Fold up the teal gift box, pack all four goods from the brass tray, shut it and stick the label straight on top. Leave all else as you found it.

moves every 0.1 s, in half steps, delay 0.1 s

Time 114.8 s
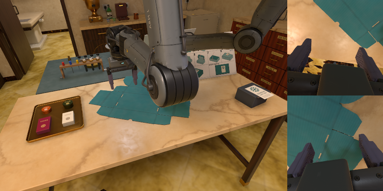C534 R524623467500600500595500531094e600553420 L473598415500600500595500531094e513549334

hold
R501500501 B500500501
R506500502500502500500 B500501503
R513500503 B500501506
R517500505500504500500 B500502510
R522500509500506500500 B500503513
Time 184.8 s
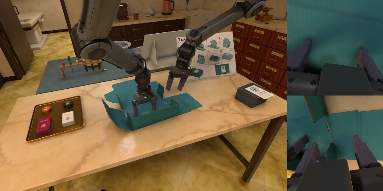C534 R539631452476597490589526538070e622530474 L495649428500600500592500540094e460535376

R613546502512500471500
R587562502507500480500
R554572497502500491500
R524558497
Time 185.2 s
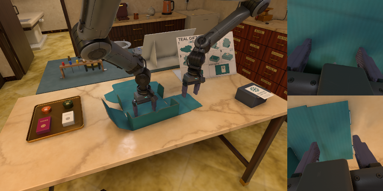C534 R560643453494600497592506539070e626528473 L495649428500600500592500540094e460535376

R508536497
R491516495
R484504491 L502518491
R478500489 L507518493
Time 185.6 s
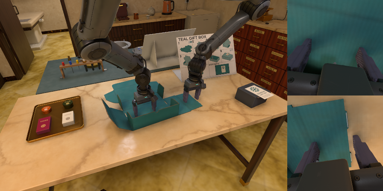C534 R562649452495600498592505539071e625531470 L495649428500600500592500540094e460535376

R474498487498500506500 L509520492
R484496494
R484492494
R484484494
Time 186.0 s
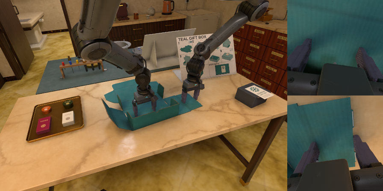C534 R559649451495600498592505540073e624533469 L495649428500600500592500540094e460535376

R484476494
R483466493
R477460490e504488514
R472456489
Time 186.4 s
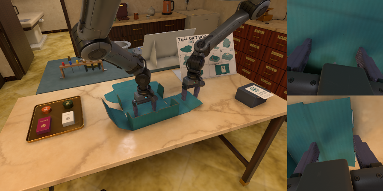C534 R559644451495600498592505539073e625531470 L495649428500600500592500540094e460535376

R468454485
R464458484
R468468485 L507520493
R491484495498500506500 L502518491
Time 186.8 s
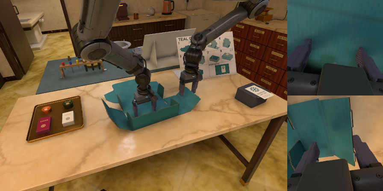C534 R554634449495600498592506539071e624530472 L495649428500600500592500540094e460536376

R517500507498500506500 L499518492
R532518512496500507500
R535534512496500510500
R530546511496500510500
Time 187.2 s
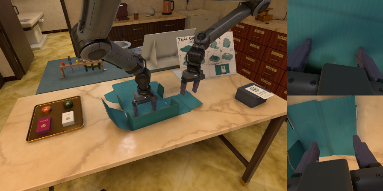C534 R557636451491599496591510539070e627527473 L495649428500600500592500540094e460536376

R522548509498500509500
R513544503498500509500
R507536501498500509500
R493518496496500507500 L502518491
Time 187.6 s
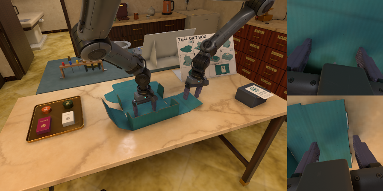C534 R561646453484598494591517539070e630527471 L495649428500600500592500540094e460536376

R480498490496500507500 L504518493
R480478490494500513500e508486509 L505518491
R488462492491500522493
R487458491490500523500
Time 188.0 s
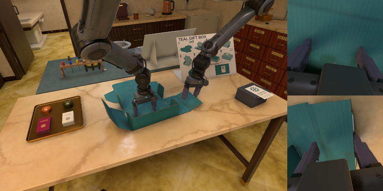C534 R558644451476596490589527538071e630527471 L495649428500600500592500540094e460536376

R485458490493500517481
R485466490499500504500 L504518493
R482476490502500491474 L502518491
R478484489506500481500
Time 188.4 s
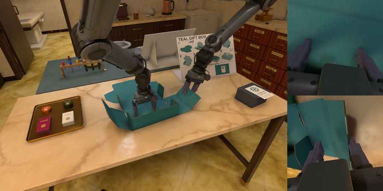C534 R555636450468594487586535537046e635521473 L495649428500600500592500540094e460536376

R475488489510500477485
R475494489511500475500
R480498490510500474485
R496506496511500472500
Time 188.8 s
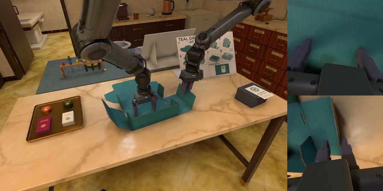C534 R550634447485599493591517539018e628527473 L495649428500600500592500540094e460536376

R507510501513500474489
R509508502507500483500
hold
hold
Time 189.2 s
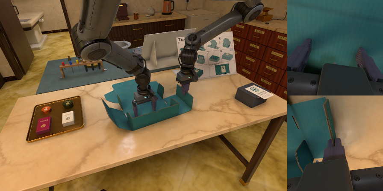C534 R550635448500600500592500540002e619534471 L495649428500600500592500540094e460536376

hold
hold
R497478497501500499500
R491454495e492496509
R483446493
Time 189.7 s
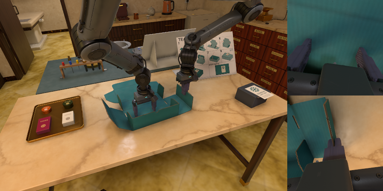C534 R550633447500600500592500540002e619534471 L495649428500600500592500540094e460536376

R477448490
R469452486
R464458484
R456466480e442518502
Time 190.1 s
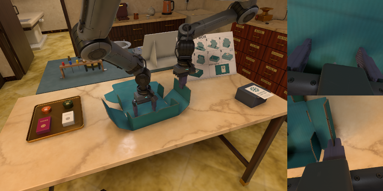C534 R545621445500600500592500540002e614536471 L495649428500600500592500539094e460536376

R452474479e430510515
R451482480e430502518
R459488483499500501538e439492523
R488496495e476482527
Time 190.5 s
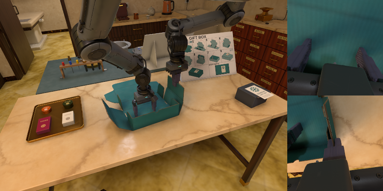C534 R535616441501600500592499540002e599538473 L495649428500600500592500539094e460536376

R522500509e520478523
R539506516
R542512516
R539518513500500500500
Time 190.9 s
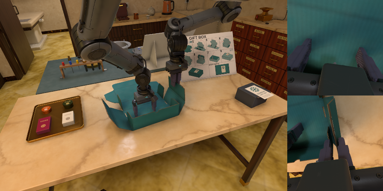C534 R537616442500600500592500540023e600535478 L495649428500600500592500539094e460536376

R535520512
R523514507
hold
hold
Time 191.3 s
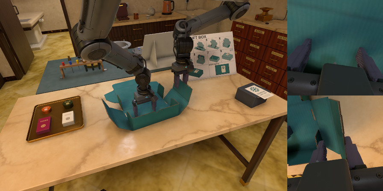C534 R543619445500600500592500540040e608532478 L495649428500600500592500539094e460536376

hold
R500468500
R493440507500500500516e478480528
R467448543e452458554
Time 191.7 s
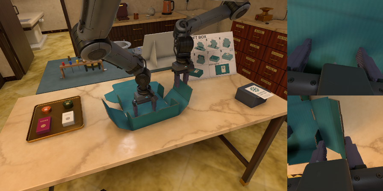C534 R543617445500600500592500540040e608531479 L495649428500600500592500539094e460536376

R439474577e437452556
R426502592497500497500e440470535
R426526587494500498500e444492515
R429554571488500495500
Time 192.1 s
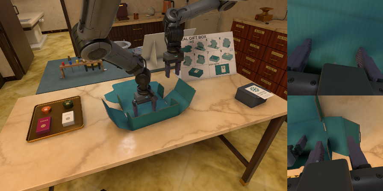C534 R531611459501600499592500540056e596523489 L495649428500600500592500539094e460535376

R438576552483500493484
R459584528486500495500
R481580510491500498500
R500568497
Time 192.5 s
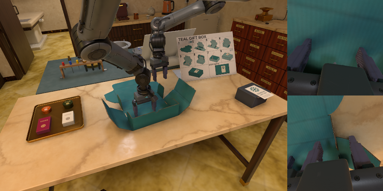C534 R517625471505599489592500540056e581527486 L495649428500600500592500539094e460536376

R504552493
R502528494500500500460
R500510494500500500460
hold
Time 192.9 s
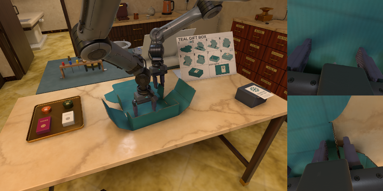C534 R517637470506599487592500540026e577531482 L495649428500600500592500539094e460536376

hold
hold
R509490484506500502500
R514480469512500505500
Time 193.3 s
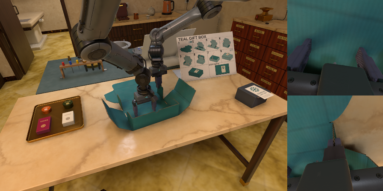C534 R517637470505599487592500540002e577531482 L495649428500600500592500539094e460536376

R517478459513500506504
R517482454512498505500e527498503
R517486451510498504500
R518490449509496505500
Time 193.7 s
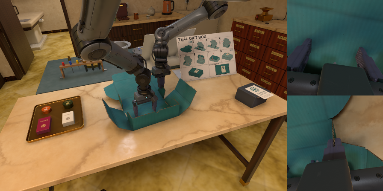C534 R520633464501600500592499538003e585531482 L495649427500600500592500538094e460536376

R519496445510496506500
R519504445510496506500
R519510445512496505500
R519516445512496505500
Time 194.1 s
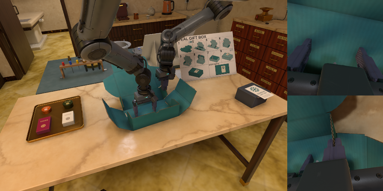C534 R523631456495599512592500538003e590533481 L495649427500600500592500538094e460536376

R520524448512496505500
R518528452512496505500
R516532458512496505500
R513530464512496505500
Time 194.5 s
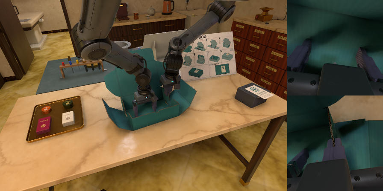C534 R527635448490597524592500538003e592535478 L495649427500600500592500538094e460536376

R509522478
R504512490
hold
hold
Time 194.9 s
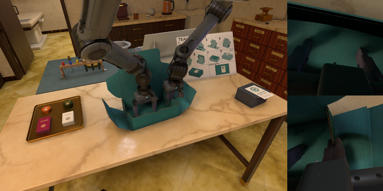C534 R528638443487595530592500539003e589536477 L495649427500600500592500538094e460536376

R501508496500498500492 L497486492500496500491
R502510494503498500500 L494452489e462482488
R501510496504500501500 L492412491e447468488
R501508496504500501500 L491388492500500500500e444464485
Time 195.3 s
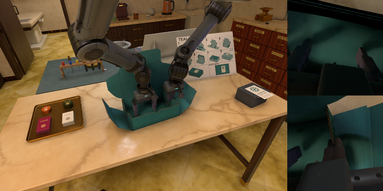C534 R529639443487594532592500539003e588536477 L495644426500600500592500539094e456534375

R501508496504500501500 L489380488499502499500e447464488
R500508497504498501500 L482384487500502497491e448460486
L455406476501502493500
L426432463502502489491
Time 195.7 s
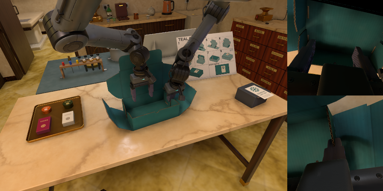C534 R529639443485592535592500539002e585536477 L492619424501600501592499539075e444526371

R500506497 L405466456505500486500
L395494455506500484494
L392508453505502483500
L391510454506500481500
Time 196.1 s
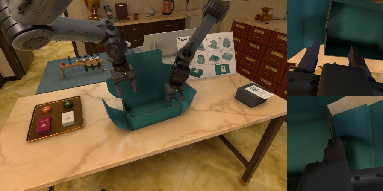C534 R529639443485592535592500539002e585536477 L473610415511599505592488538060e430518351

L393512455507500483500e474464421
L392512453507500483500
L395516455507500483500
L401526458506500484500
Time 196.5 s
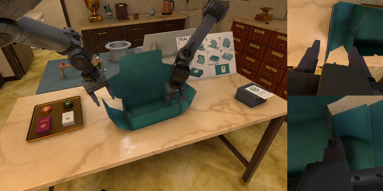C534 R529639443485592535592500539002e585536477 L449612405525596510589473536060e424510333

L432560471505500488500
L468590485
L505580497501500499500
L523548507500500500500
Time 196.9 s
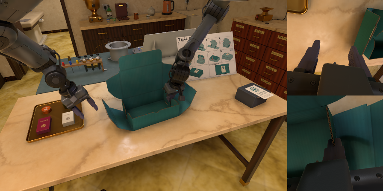C534 R529639442485592535592500539002e585536477 L434625398533593514586464535060e426513333

L519520506
hold
hold
hold
